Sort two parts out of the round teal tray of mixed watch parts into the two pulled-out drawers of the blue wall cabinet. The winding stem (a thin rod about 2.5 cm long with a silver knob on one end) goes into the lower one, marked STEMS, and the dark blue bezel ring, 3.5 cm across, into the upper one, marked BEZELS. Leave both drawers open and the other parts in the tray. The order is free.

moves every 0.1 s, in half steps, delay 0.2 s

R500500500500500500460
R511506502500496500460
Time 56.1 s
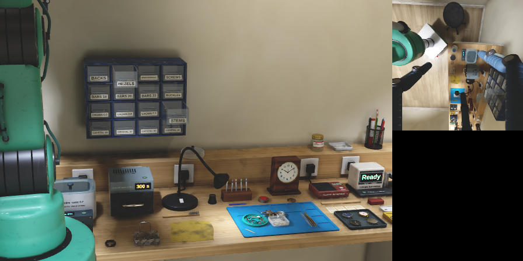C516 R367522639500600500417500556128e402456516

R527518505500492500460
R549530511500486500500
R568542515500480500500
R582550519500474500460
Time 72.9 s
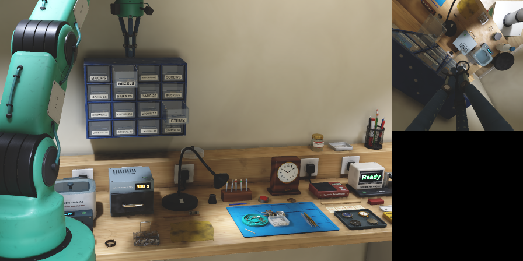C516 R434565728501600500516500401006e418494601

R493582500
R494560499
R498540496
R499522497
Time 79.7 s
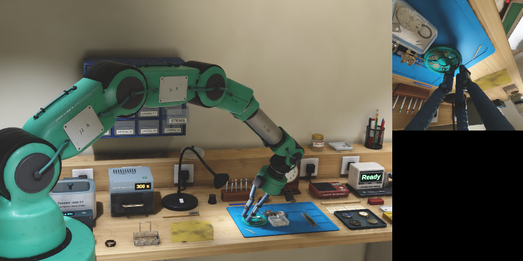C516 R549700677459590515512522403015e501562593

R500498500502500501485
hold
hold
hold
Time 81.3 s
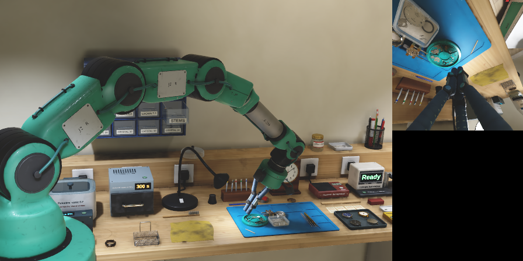C516 R549692677459590516512523403002e500557592

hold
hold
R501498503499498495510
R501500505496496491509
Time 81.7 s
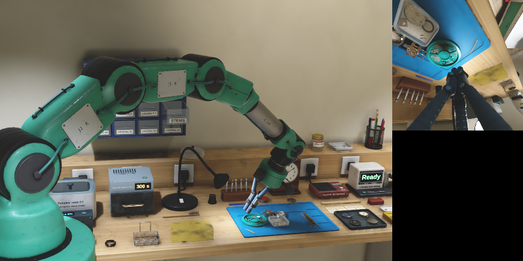C516 R549692677459590516512523403002e500557592

R500500507497494486500
R502502508495492481500
R502500513493490477500
R502500515492488471500
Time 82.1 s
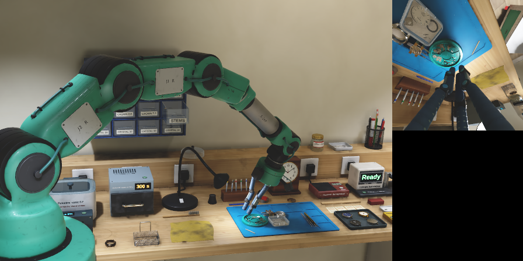C516 R549693678467594512518519403012e496554594

R505502515492488471500
R503500514492488471500
R502500513492488474500
R502500513495490478500
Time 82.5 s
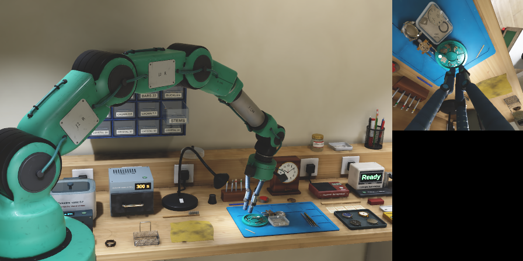C516 R550693681486599504529508405011e489550599

R503498511497494482500
R501498505497496486500
hold
hold
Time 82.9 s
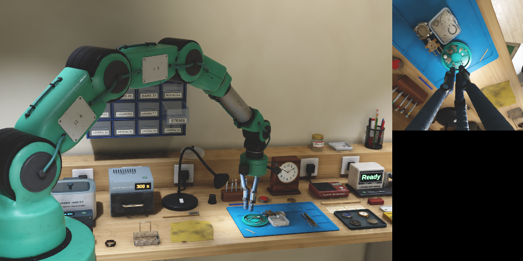C516 R550693683498600501535501406011e485547601

hold
hold
R500500500
R503504499
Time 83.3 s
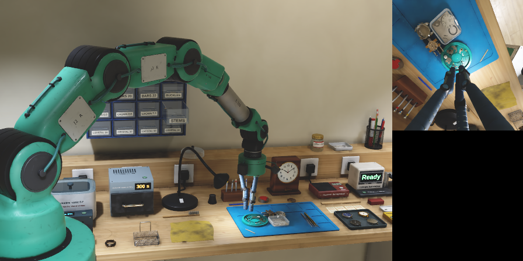C516 R550693684500600500535500406011e484547602

R503508499
R501510498
R501508498
R503510499
